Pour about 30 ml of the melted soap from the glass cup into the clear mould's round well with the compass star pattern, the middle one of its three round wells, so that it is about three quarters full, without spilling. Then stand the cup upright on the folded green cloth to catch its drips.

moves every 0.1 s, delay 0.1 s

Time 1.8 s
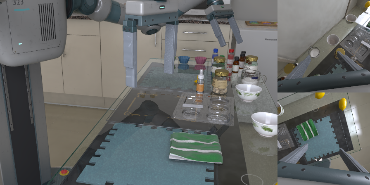C520 R506553422500600500434500425128e426498395 L603567578535583455422499438109e514551642

L536540516
L533538508
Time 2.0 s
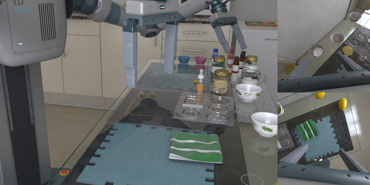C520 R506554422500600500434500425128e426498395 L610574581535582454422499438109e514553641

L527531501
L520523496
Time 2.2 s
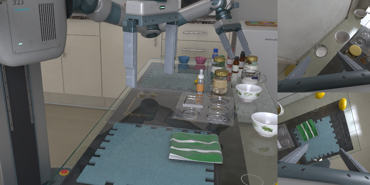C520 R506554421500600500434500425128e426498395 L615581581535582455422499438109e516553639

L512513496
L505506497
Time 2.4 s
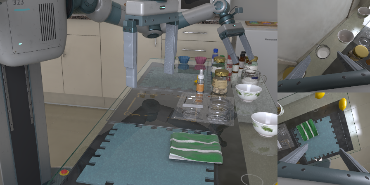C520 R506554421500600500434500425128e426498395 L618584580535582455422499438109e517553637

hold
hold
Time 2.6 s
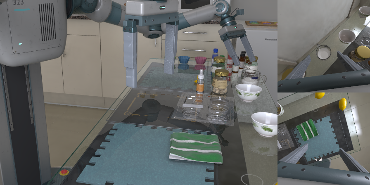C520 R506554421500600500434500425128e426498395 L619585580536582455422500437109e517553637

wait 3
L497497500
hold
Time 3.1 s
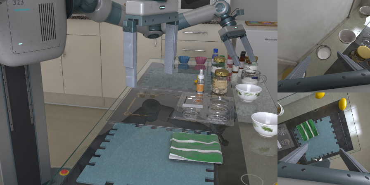C520 R506554421500600500434500425128e426498395 L619585580536582455422500437109e517553637

L497497500
hold
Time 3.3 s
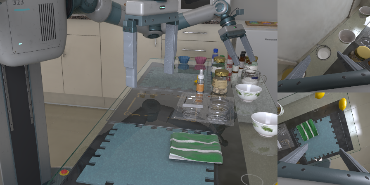C520 R506554421500600500434500425128e426498395 L619584579536582455422500437109e517553637

hold
L501506497
L505514493
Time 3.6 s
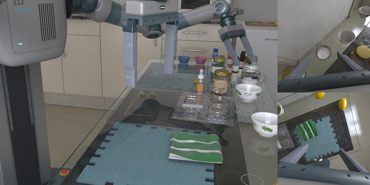C520 R506554421500600500434500425128e426498395 L619585579536582455422500437109e517553637

L509523488
L511527486
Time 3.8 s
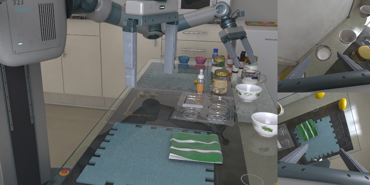C520 R506554422500600500434500425128e426498395 L620589578536582455422500437109e518555635

L511526486
L509521488
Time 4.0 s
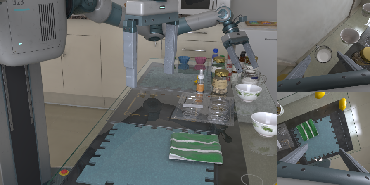C520 R506554421500600500434500425128e426498395 L622593576536582455422500437109e519556634

L506515491
L503508494
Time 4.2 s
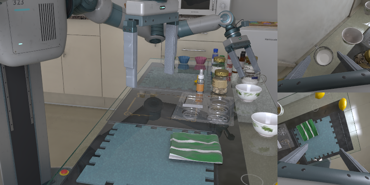C520 R506554421500600500434500425128e426498395 L624597573536582455422500437109e521558630

L500504497
hold
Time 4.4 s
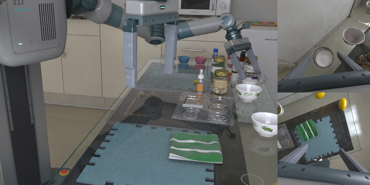C520 R506554421500600500434500425128e426498395 L624598572536582455422500437109e521559629

L499499500
L499498500500500500460
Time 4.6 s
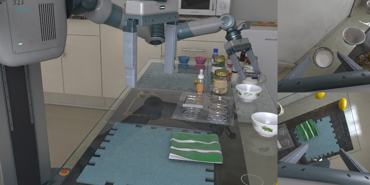C520 R506554421500600500434500425128e426498395 L624599572536582455422500437109e521559629

L499499500500500500460
L499499500500500500460
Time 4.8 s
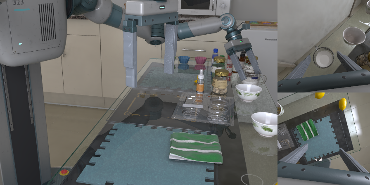C520 R506554421500600500434500425128e426498395 L625599572536582455422500437091e521559629

L498499500500500499460
L499499500500500499490
